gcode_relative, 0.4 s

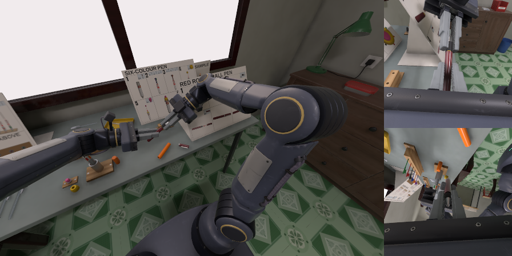R 416 -124 173, 5 82 -56, -93 -17 -33, 11. L 419 -77 149, -6 -96 -26, -100 7 0, 12. Base. Camera 43 -39 527, 62 -34 -71, -48 -88 0

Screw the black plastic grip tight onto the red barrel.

T1 G91 G1 X0.0 Y0.0 Z0.1 A-0.3 B10.0 C-7.1 S0.0
T2 G91 G1 X0.0 Y0.0 Z0.0 A0.0 B0.0 C0.0 S0.2
